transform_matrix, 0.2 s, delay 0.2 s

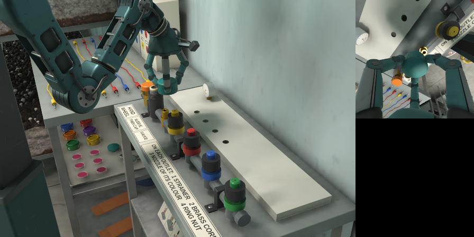R 425 -181 1002, 0 -1 -100, -77 64 0, 50, tips 0 -33 152, 29 17 152, -29 17 152. Base. Camera -560 -566 1468, 82 30 -48, 32 -95 -5
matrix: -0.638 -0.770 -0.004 0.425 -0.770 0.638 -0.007 -0.181 0.007 -0.001 -1.000 1.002; gripper: 0.050; thumb: 0.000 -0.033 0.152; index: 0.029 0.017 0.152; middle: -0.029 0.017 0.152
base: 0.000 0.000 0.000

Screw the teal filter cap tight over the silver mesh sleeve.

matrix: -0.562 -0.827 -0.001 0.452 -0.827 0.562 0.001 -0.133 0.000 0.001 -1.000 1.005; gripper: 0.035; thumb: 0.000 -0.017 0.146; index: 0.009 0.005 0.143; middle: -0.009 0.005 0.144
